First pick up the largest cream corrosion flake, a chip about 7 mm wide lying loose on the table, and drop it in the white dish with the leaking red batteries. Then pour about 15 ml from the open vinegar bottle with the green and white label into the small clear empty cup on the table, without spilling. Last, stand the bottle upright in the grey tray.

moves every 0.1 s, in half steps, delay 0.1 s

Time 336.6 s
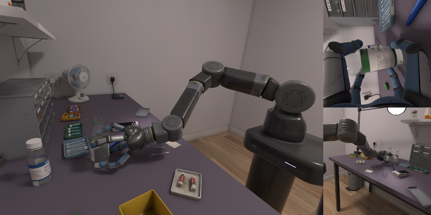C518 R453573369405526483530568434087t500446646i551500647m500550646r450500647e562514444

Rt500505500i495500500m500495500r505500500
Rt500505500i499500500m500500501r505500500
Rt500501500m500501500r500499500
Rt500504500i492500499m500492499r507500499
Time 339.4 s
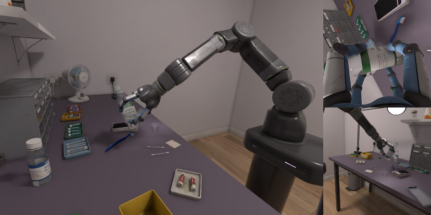C518 R473553405432572515532548419070t500455646i543498646m498541646r459501646e585472443

R575508548486526459500
R576510542486528461500i484511496m510485496
R576516538484528461500
R576520532482528463500e517504519
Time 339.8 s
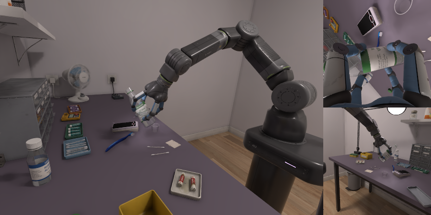C518 R485554413452586518529535411070t500455646i543499646m498541646r459501646e590471446

R576526528480528463500
R579530523480528465500i484511496m511485496
R579538517480528465500
R580546511478528467500
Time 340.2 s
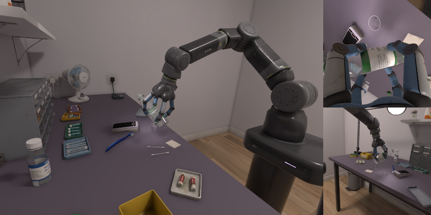C518 R499558418473595515520520404070t500455646i543499646m498541646r459501646e593472450

R574554502478526467500
R568560496478522469500
R557558491480518473500
R545552491483512479500
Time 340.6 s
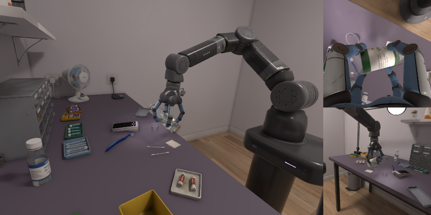C518 R511567419493600505508506400070t500455646i543499646m499542646r459501646e594475454

R531538492489508485500
R516522495
hold
hold
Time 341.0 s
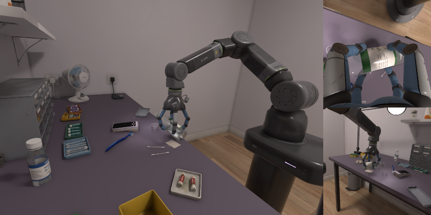C518 R518574417503600498502498400070t500455646i543499646m499542646r459501646e593479457

hold
hold
R502502500496500496500
R504504500492498494500
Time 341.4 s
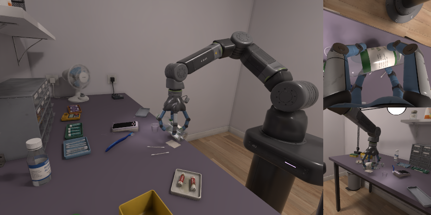C518 R518574417503600498502497400070t500455646i543499646m499541646r459501646e593480457

R504508500487498489500
R504508500487498487500
R502510500487500485500
R500508500489500487500
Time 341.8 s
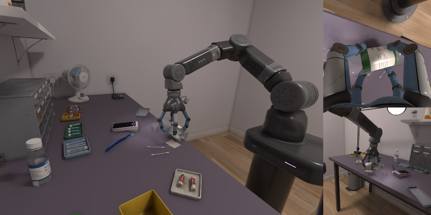C518 R519575417508599492503492400070t500455646i543499646m499541646r459501646e592483459

hold
hold
hold
hold
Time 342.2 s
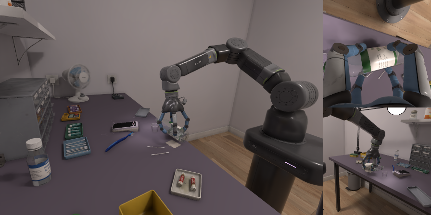C518 R519577417514598487502487401070t500455646i543499646m499541646r459501646e590486461

Rt500514497i480501495m501481495r519499495
hold
hold
hold
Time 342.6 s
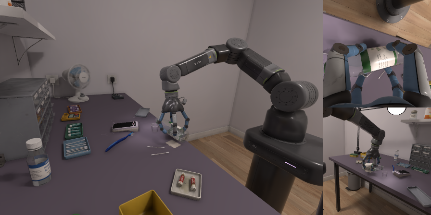C518 R519577417514598487502487401067t500457646i541497646m497540646r459503646e590486461

hold
hold
hold
hold
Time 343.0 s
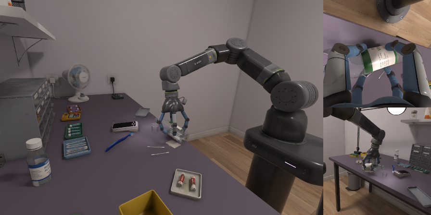C518 R519576417513598487502487401066t500457646i540495646m496539646r460505645e590486461

hold
hold
hold
hold
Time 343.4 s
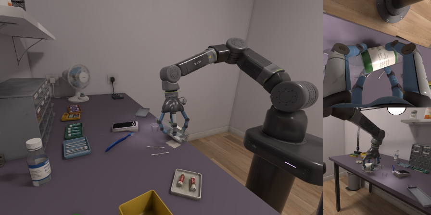C518 R519576417513598487502487401066t500457646i540495646m496539646r460505645e590486461

hold
hold
hold
hold
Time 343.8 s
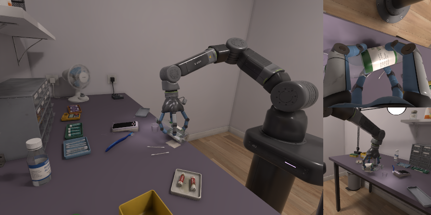C518 R519576417513598487502487401066t500457646i540495646m496539646r460505645e590486461

hold
hold
hold
hold
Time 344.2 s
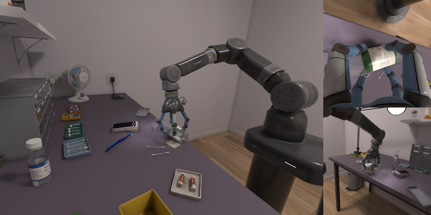C518 R519576417513598487502487401066t500457646i540495646m496539646r460505645e590486461

hold
hold
hold
hold
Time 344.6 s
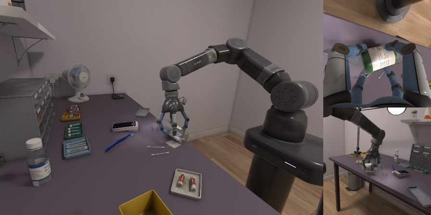C518 R519576417513598487502487401066t500457646i540495646m496539646r460505645e590486461

hold
R498496502496502496500
R496496504492502492500
R496498504489502487500
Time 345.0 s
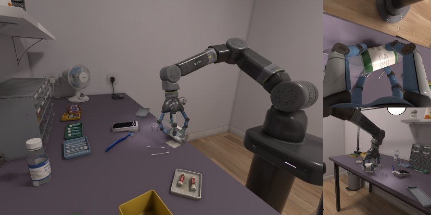C518 R519576417514598487502487401066t500457646i540495646m496539646r460505645e590486461

R498502504489502487500
R498502502489500487500
R498500504491500489500
R498496502490500491500
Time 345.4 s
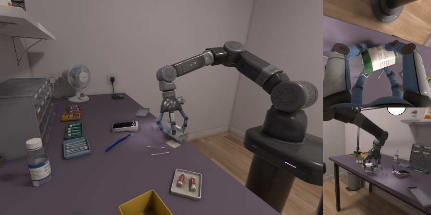C518 R519576418520596481500481402066t500457646i540495646m496539646r460505645e588490462

R498492502492500494500t500514497i482505495m504482495r520495495
R500492500494500494500
R498492500494500494500
hold
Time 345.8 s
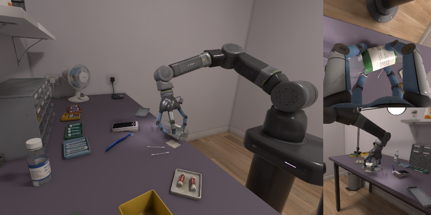C518 R518575418524594476499476403066t500457646i540495646m496539646r460505646e586493462

hold
hold
hold
hold
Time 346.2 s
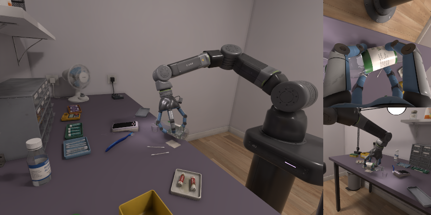C518 R518575418526593475498474403065t500457646i540495646m496539646r460505646e586494462

hold
hold
hold
hold
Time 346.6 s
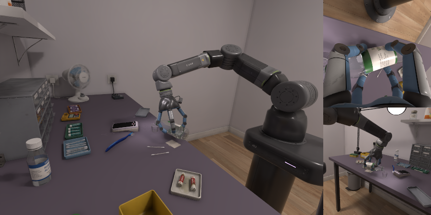C518 R518575418526593475498474403065t500457646i540495646m496539646r460505646e586494462

hold
hold
hold
hold
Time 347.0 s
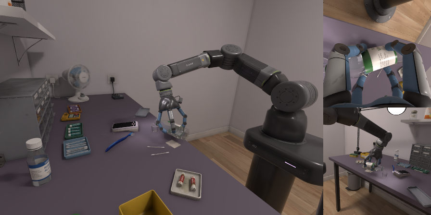C518 R518575418526593475498474403065t500457646i540495646m496539646r460505646e586494462

hold
hold
hold
hold
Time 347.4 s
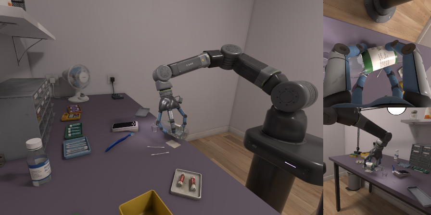C518 R518575418526593475498474403065t500457646i540495646m496539646r460505646e586494462

hold
hold
hold
hold
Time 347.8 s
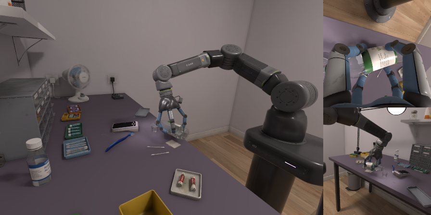C518 R518575418526593475498474403065t500457646i540495646m496539646r460505646e586494462

hold
hold
hold
hold
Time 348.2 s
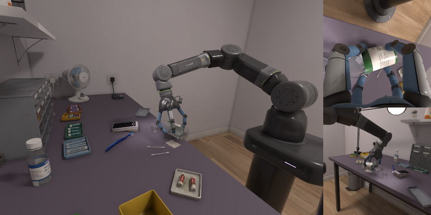C518 R518575418526593475498474403065t500457646i540495646m496539646r460505646e586494462

hold
R502506500506500506500
R504510498511500513500
R504508498515500515500
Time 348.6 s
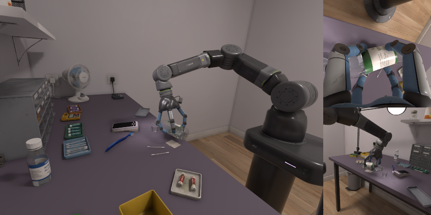C518 R518575418526593475498475403065t500457646i540495646m496539646r460505646e586493462

R502502496513500515500
R500496498
hold
R500498500502500502500
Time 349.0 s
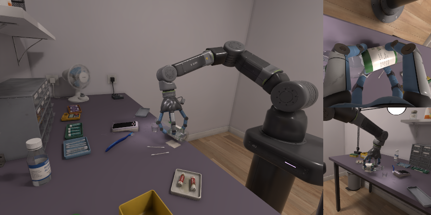C518 R519576417518597482500482402065t500458646i540495646m496539646r461505646e588489461

hold
hold
hold
hold
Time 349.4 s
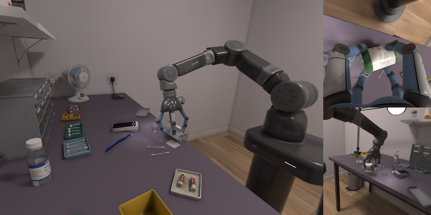C518 R519576417517597483500483401065t500458646i540495646m496539646r461505646e589489461

hold
hold
hold
hold
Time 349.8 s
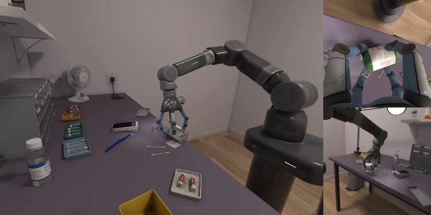C518 R519576417517597483500483401065t500458646i540495646m496539646r461505646e589489461

hold
hold
hold
hold
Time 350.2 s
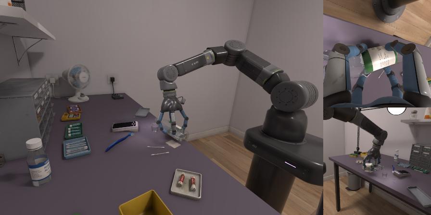C518 R519576417517597483500483401065t500458646i540495646m496539646r461505646e589489461

hold
hold
hold
hold
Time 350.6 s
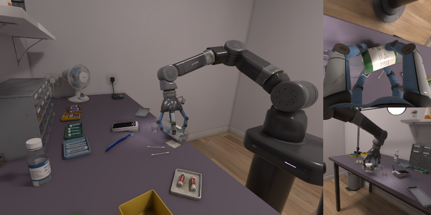C518 R519576417517597483500483401065t500458646i540495646m496539646r461505646e589489461

hold
hold
hold
hold
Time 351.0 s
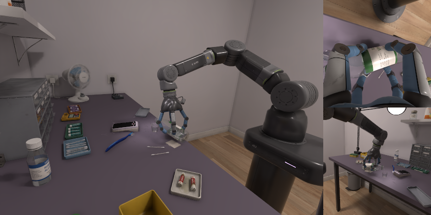C518 R519576417517597483500483401065t500458646i540495646m496539646r461505646e589489461

hold
hold
hold
hold
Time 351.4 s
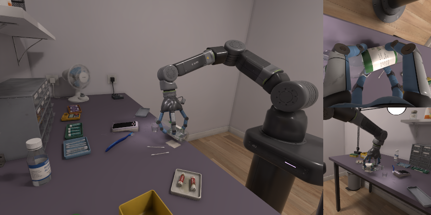C518 R519576417517597483500483401065t500458646i540495646m496539646r461505646e589489461

R500502502496500496500
R500504502492500492500
R500504502491500489500
R498500502491500489500
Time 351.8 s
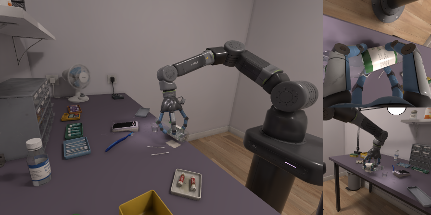C518 R519576418519596482500481402065t500458646i540495646m496539646r461505646e588490462

R498496502490500491500
R498492502492500492500
R498492502492500494500
R498492500494500494500
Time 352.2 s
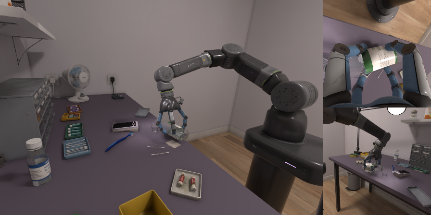C518 R519576418524594477499476403065t500458646i540495646m496539646r461505646e587493462

hold
hold
hold
hold
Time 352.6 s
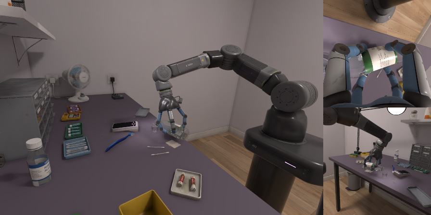C518 R518575418527593474498474403065t500458646i540495646m496539646r461505646e586494462

hold
hold
hold
hold
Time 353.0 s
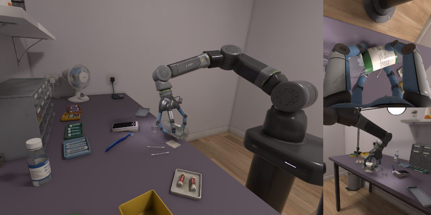C518 R518575418527593474498474403065t500458646i540495646m496539646r461505646e586494462

hold
hold
hold
hold
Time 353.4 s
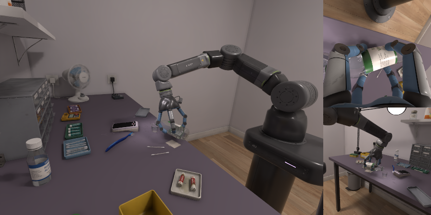C518 R518575418527593474498474403065t500458646i540495646m496539646r461505646e586494462

hold
hold
hold
R500500500502500502500
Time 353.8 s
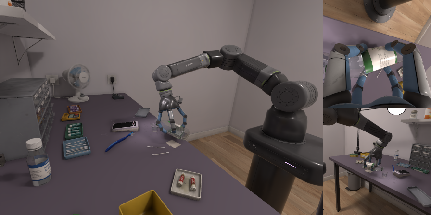C518 R518575418527593474498474403065t500458646i540495646m496539646r461505646e586494462

R502506500506500506500
R502510498511500513500
R502508498513500515500
R502500498513500513500
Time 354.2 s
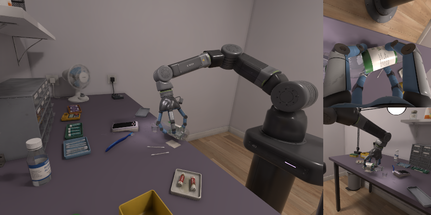C518 R519576418524594477499476403065t500458646i540495646m496539646r461505646e587493462

R502496498510500509500
hold
hold
hold
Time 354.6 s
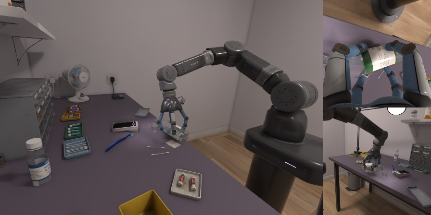C518 R519576418519597483500482402065t500458646i540495646m496539646r461505646e588489461

hold
hold
hold
hold
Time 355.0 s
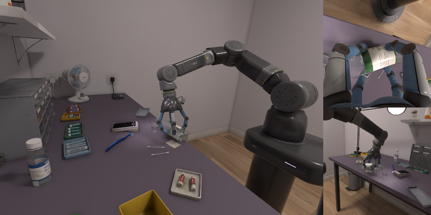C518 R519576418518597483500482402065t500458646i540495646m496539646r461505646e588489461

hold
hold
hold
hold
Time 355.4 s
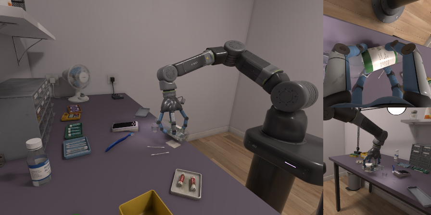C518 R519576418518597483500482402065t500458646i540495646m496539646r461505646e588489461

hold
hold
hold
hold
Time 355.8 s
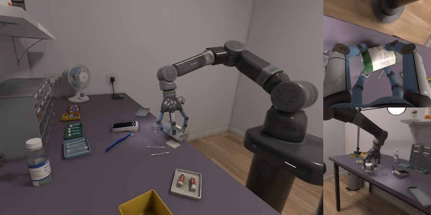C518 R519576418518597483500482402065t500458646i540495646m496539646r461505646e588489461

hold
hold
R500490500504500504500
R500478500509500511500
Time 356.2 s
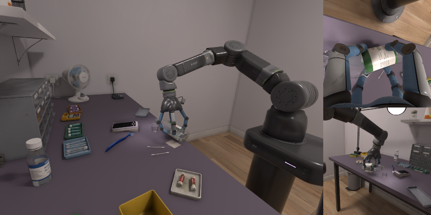C518 R519576418518597483500482402065t500458646i540495646m496539646r461505646e588489461

R500464502517500519500
R498452506523500525500
R491444521528498530500
R480440541530498532500
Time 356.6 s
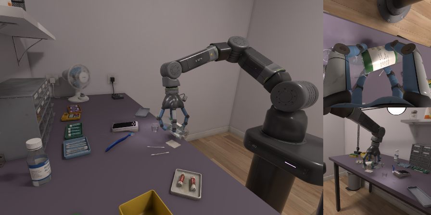C518 R518572418510599490501490401065t500458646i540495646m496539646r461505646e592483460

R468442568532496532500
R455446590530496532500e541452478
R446452607530494532500
R441456613530494532500
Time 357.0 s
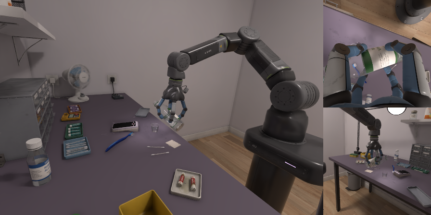C518 R513562428492599507503508400065t500458646i540495646m496539646r461505646e600473456

R441464617530494534500
R439470615530494536500
R439478615530494536500
R437484611532494536500
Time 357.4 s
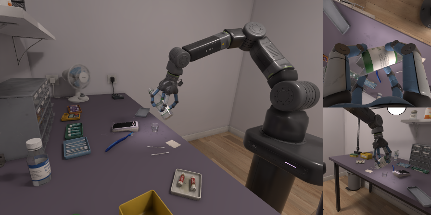C518 R503556447473594523504525403065t500458646i540495646m496539646r461506646e604470455

R440492609532494538500
R440496607530494538500
R442500603530494538500
R444504601530494538500
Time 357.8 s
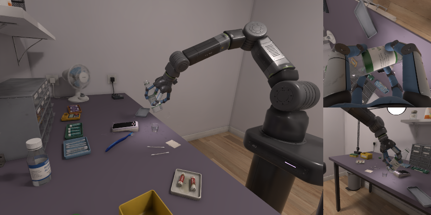C518 R492554465454581537500541409065t500458646i540495646m496539646r461506646e605469455

R446506597530492540500t500514497i481505495m504481495
R450510595530492540500
R455520592528492538500e498576564
R459532586526492536500e507612587
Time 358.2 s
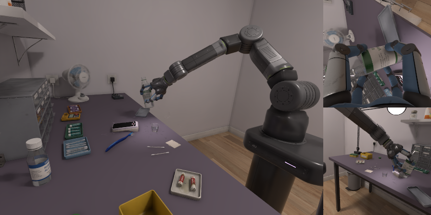C518 R483554482437562547493555417065t500458646i540495646m496539646r461506646e604474458

R466546574520494531500e511634591
R472554560516496527500
R481558543511498519500
R490552527507498512500
